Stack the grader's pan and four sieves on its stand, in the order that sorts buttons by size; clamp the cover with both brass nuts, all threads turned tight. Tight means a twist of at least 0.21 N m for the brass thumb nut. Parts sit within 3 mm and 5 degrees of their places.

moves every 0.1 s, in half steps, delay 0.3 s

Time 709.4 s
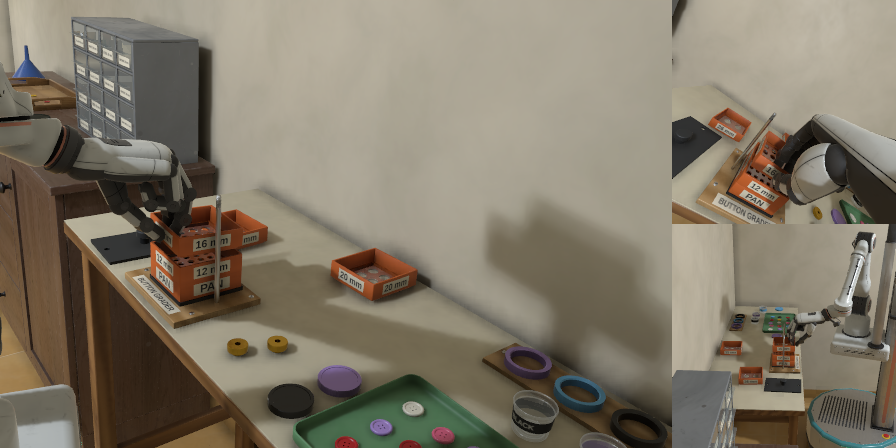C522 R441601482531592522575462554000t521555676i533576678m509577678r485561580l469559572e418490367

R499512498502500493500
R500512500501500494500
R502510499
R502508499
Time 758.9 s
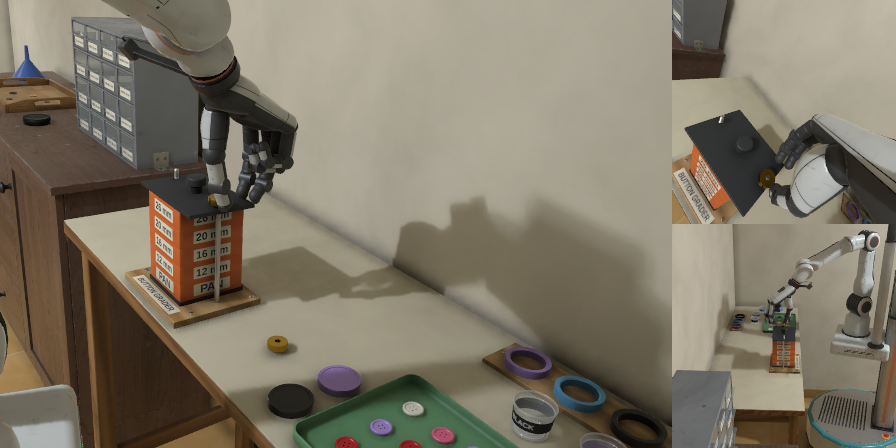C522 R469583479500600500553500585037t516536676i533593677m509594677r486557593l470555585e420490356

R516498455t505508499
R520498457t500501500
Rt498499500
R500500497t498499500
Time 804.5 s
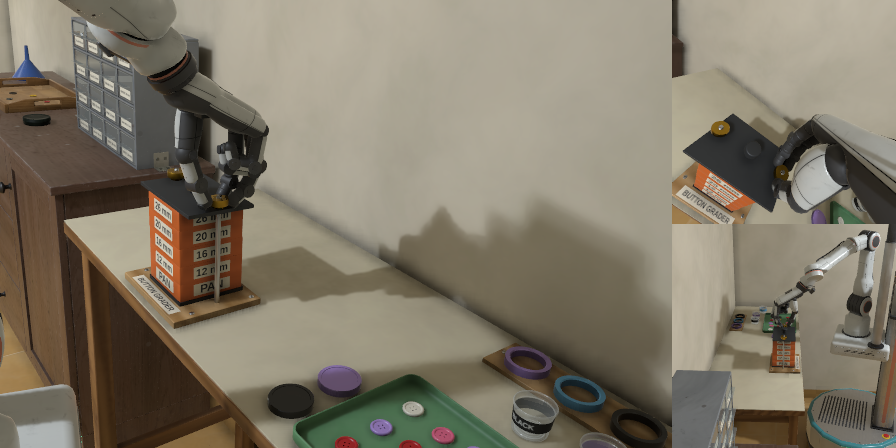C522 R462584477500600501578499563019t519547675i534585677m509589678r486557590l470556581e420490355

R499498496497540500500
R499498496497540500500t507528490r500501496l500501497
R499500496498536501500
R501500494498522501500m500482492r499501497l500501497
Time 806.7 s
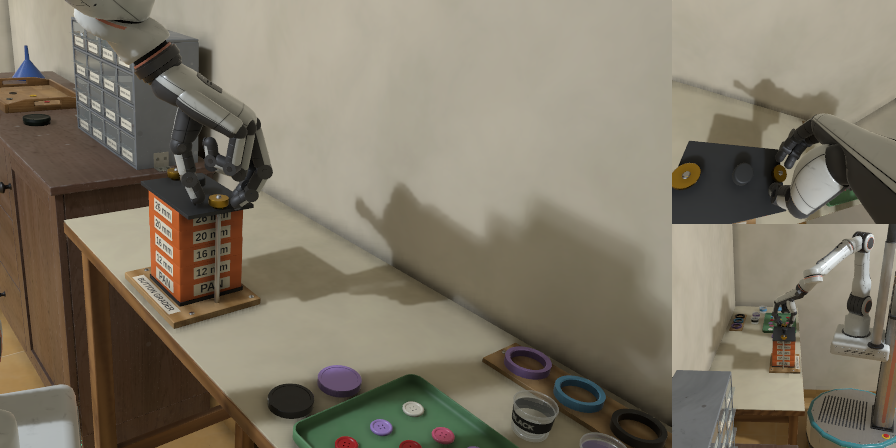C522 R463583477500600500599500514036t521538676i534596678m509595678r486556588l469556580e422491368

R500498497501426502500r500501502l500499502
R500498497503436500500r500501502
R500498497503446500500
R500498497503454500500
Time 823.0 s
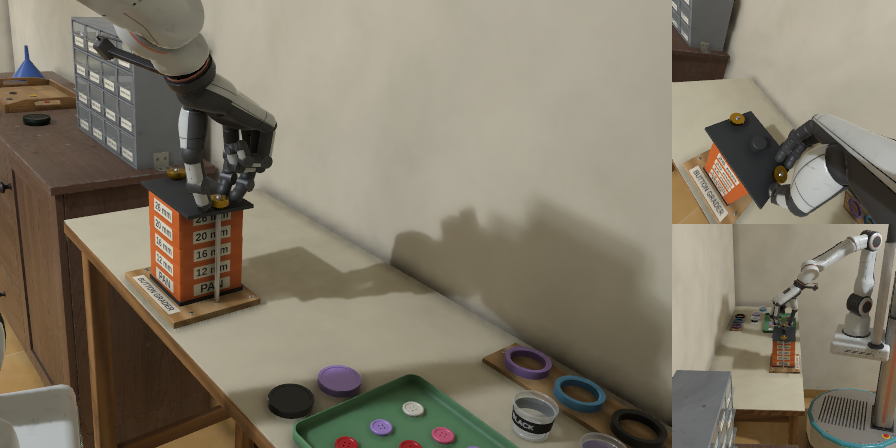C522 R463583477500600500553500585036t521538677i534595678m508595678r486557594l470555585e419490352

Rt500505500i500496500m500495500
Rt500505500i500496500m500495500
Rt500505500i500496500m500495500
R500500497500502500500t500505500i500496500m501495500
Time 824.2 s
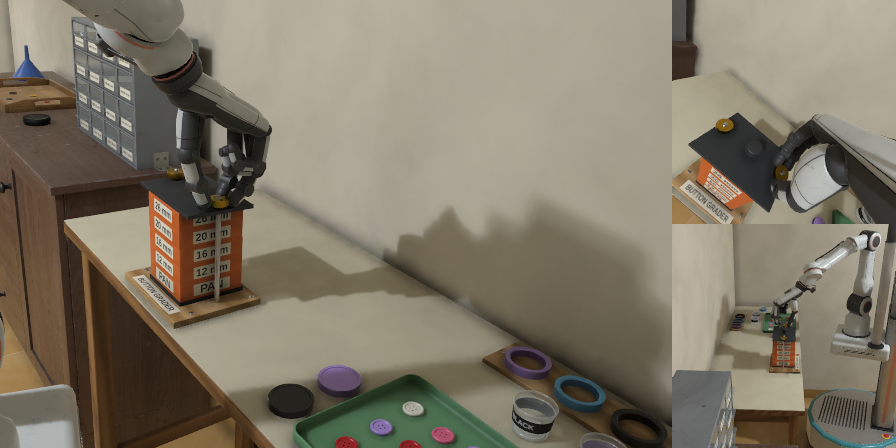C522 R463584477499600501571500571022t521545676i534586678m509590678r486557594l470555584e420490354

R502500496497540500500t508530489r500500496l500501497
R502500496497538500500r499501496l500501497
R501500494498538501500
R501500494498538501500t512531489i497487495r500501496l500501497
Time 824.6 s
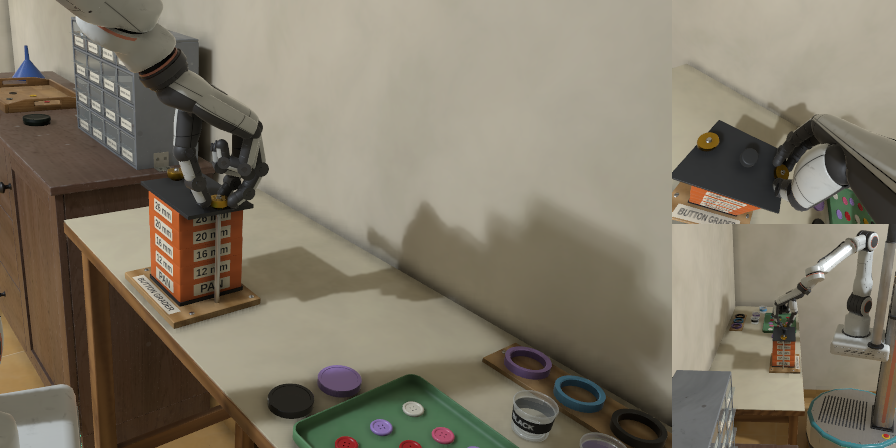C522 R462584477500600501590500544017t517548676i535584677m508590678r486557587l470557578e421490359

R499500496497524500500
Rt514531489m499480491r500501497l500501497
hold
R501500494t515531489r499502499l500501499
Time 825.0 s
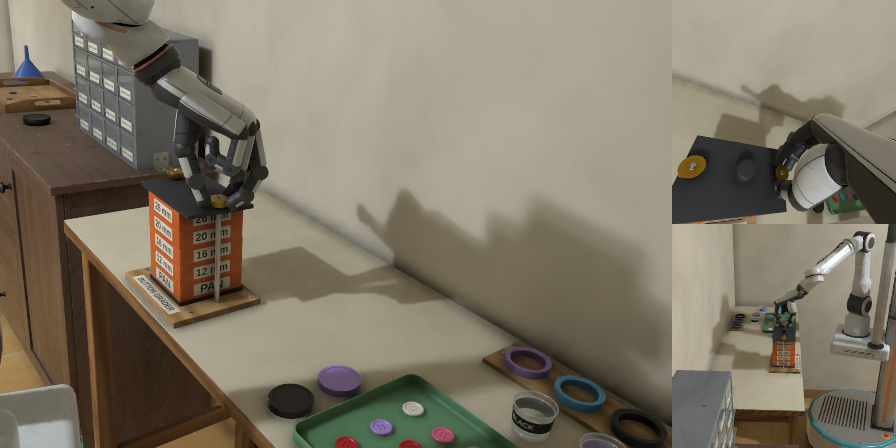C522 R463584477500600501598500521018t514548676i534585678m509590679r486557584l470558576e422490367

Rt511524492i498490496m499484493
R502500496t503508498i499496499m500495498r500500501
R504498495t499500500i500501500m500501500l500499500
Rt500499500
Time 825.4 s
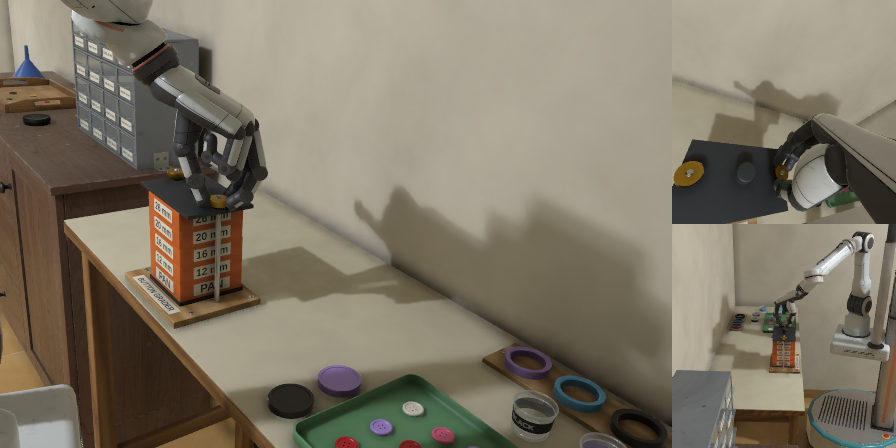C522 R463584477501600500599499515018t516548676i534585677m509590679r486559580l469559572e422491368

Rt500499500i500502500m500502500
Rt500499500i499502500m500503500
Rt501494500i499505500m500505500r500499502l501500502
Rt504491500i499508500r500497504l502497504
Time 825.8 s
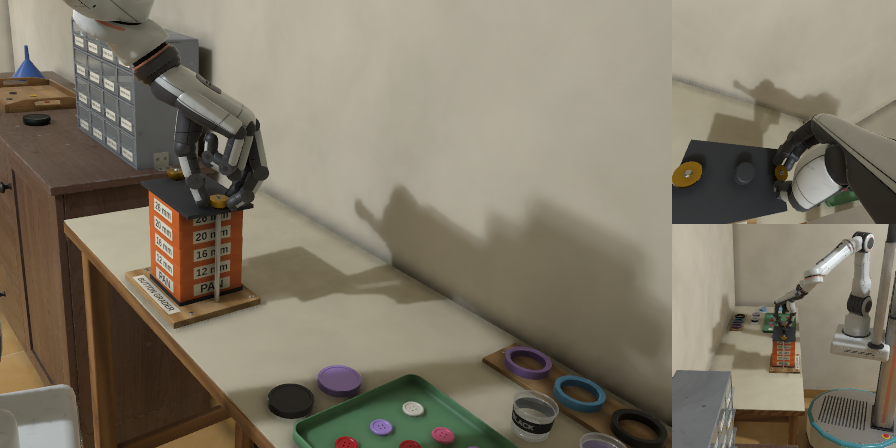C522 R463584477500600500599500515022t515545676i535587678m509591679r486558581l469559573e422491368

Rt505493500i500507500m500502499r500499508l501498507
Rt504498500i500503500l500499504
Rr500500504l500499503
Rt501501500i500499500r500500503l500500502
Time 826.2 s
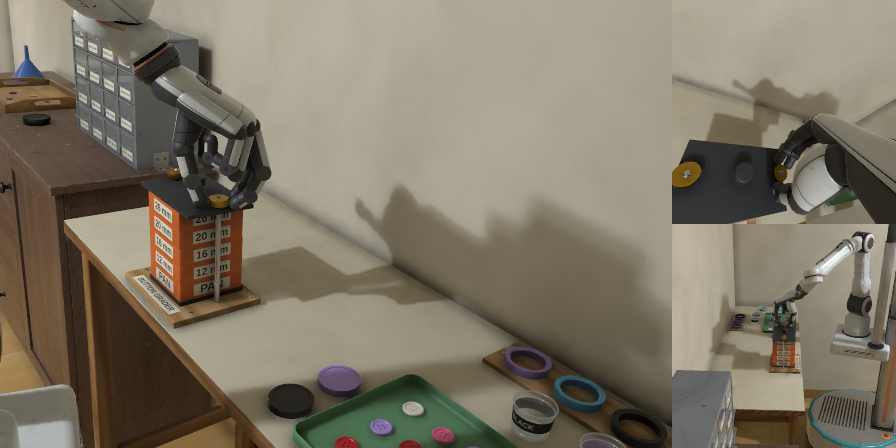C522 R463584477500600500599500514030t516542676i534591678m509595679r486558582l469558574e422491369

Rr500500503l501500502
R500496500t501496500i500503500m500503500l501500502
R500480500t501491500i500509500m500509500r499500503l500500502
R500460497t501486500i500514500m500514500l500500503
R497436490503494498500t500484500i500516500m500516500
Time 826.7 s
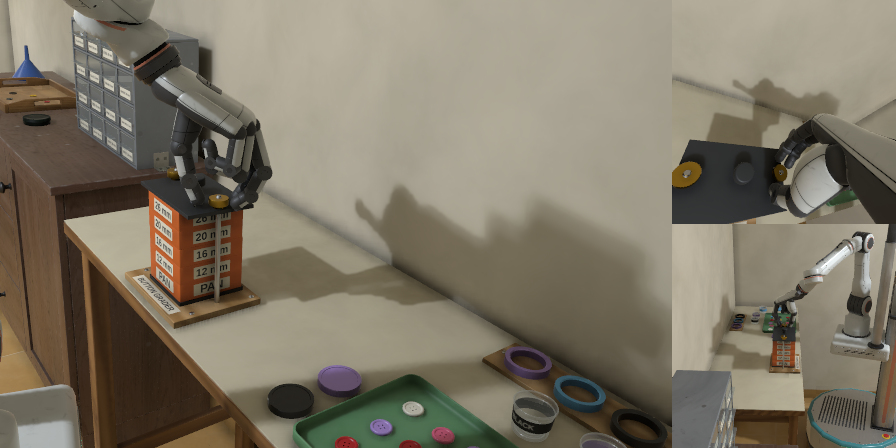C522 R463584477500600500599500514037t520538676i534596678m509596678r486557591l469556581e422491369

R493426480507488492500t500487500i500512500m500512500
R488436469506482488500i500507500
R485458461503476485500
R483468458505472484500
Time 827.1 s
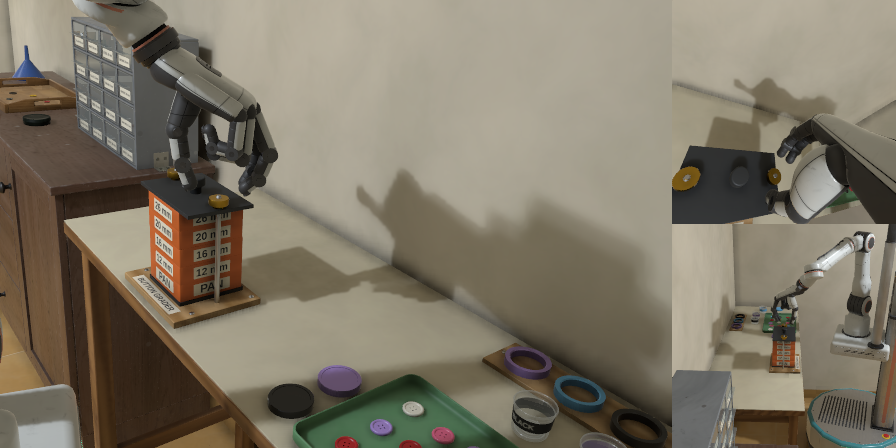C522 R463576477501600501599499516064t521524676i534610678m509610678r486557594l469556584e421490365

R482474456507472482500
R483476455508472484500
R483476455506472485500
R484476457506474485500
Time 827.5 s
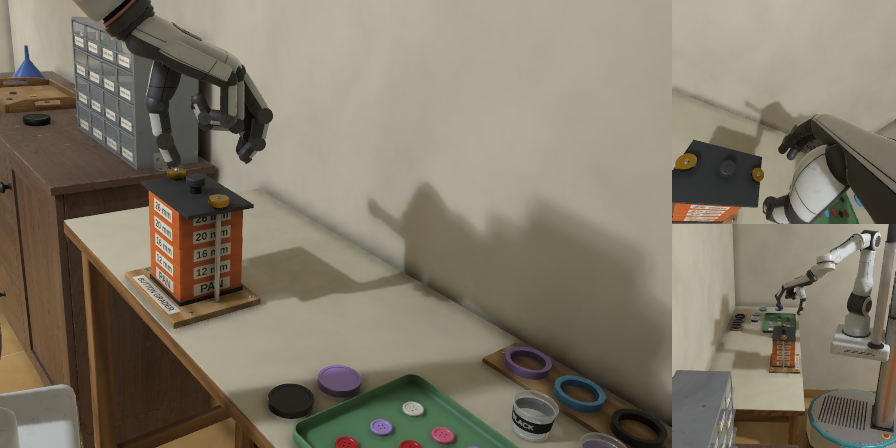C522 R460565469512599506594487533078t521517676i534616678m509616678r485557594l469556584e421490347

R485478461506476485500
R490482467506480488500
R493488478505486494500
R497494490
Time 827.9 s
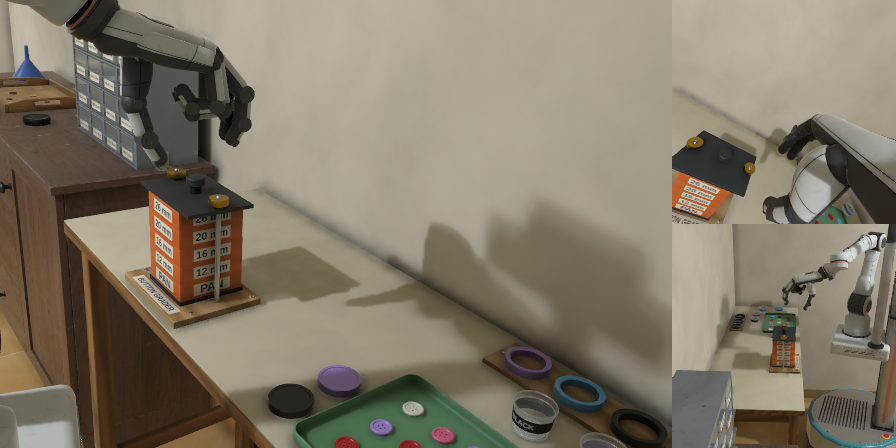C522 R457559460523596516582473550079t521517676i534616678m509616678r485557594l469556584e422495327

hold
hold
hold
R500500497499500498500
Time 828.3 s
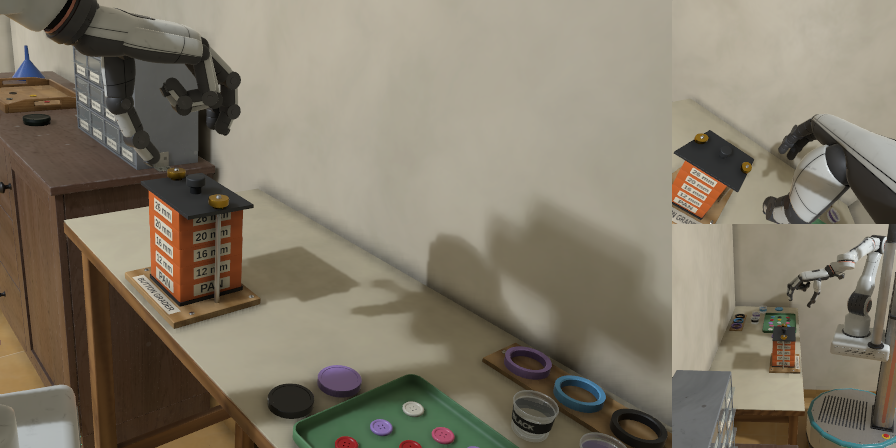C522 R455556456527594522574465558079t521517676i534616678m509616678r485557594l469556584e424500316

hold
R502498499500500500500
hold
hold
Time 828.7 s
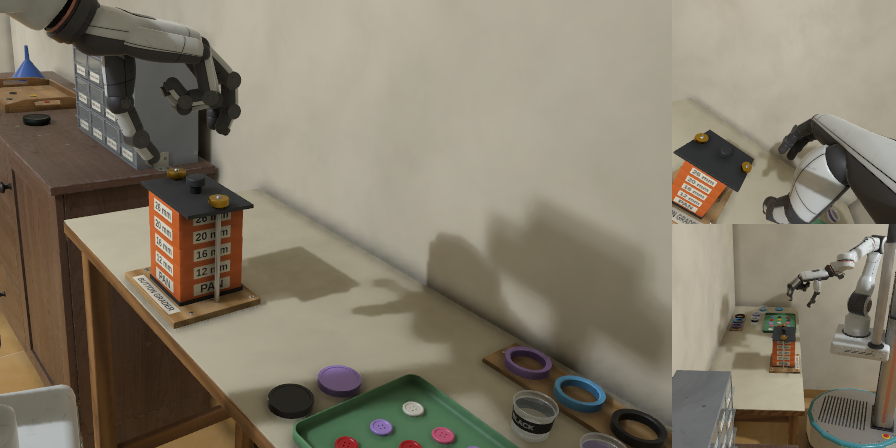C522 R455556456527594521574466558079t521517676i534616678m509616678r485557594l469556584e424500316

hold
hold
hold
hold
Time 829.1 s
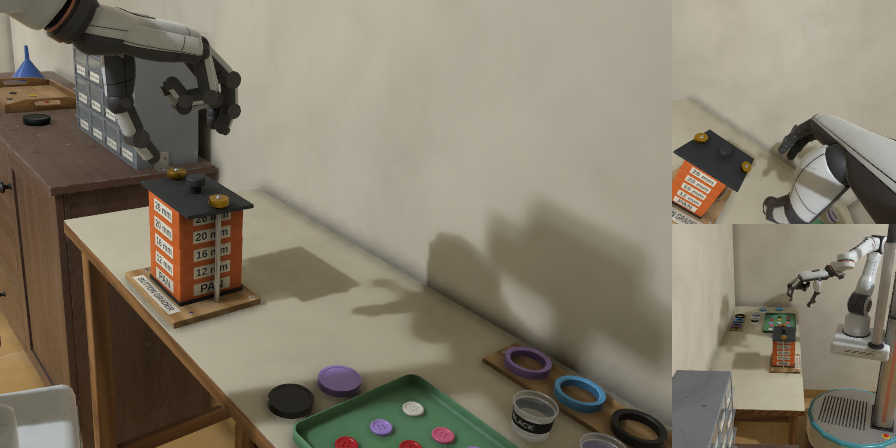C522 R455556456527594521574466558079t521517676i534616678m509616678r485557594l469556584e424500316

hold
hold
hold
hold
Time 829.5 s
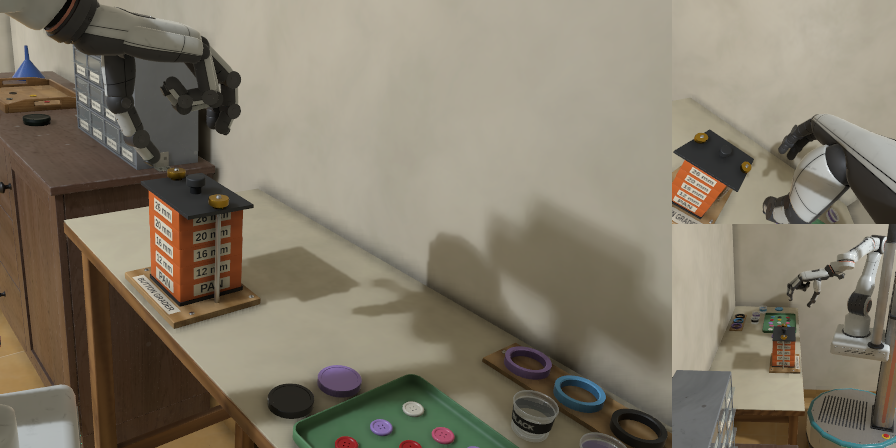C522 R455556456527594521574466558079t521517676i534616678m509616678r485557594l469556584e424500316

hold
hold
hold
hold
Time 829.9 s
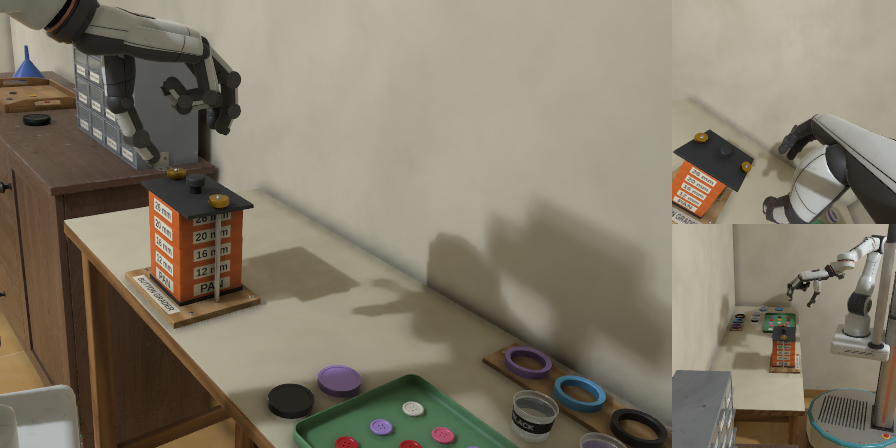C522 R455556456527594521574466558079t521517676i534616678m509616678r485557594l469556584e424500316

done
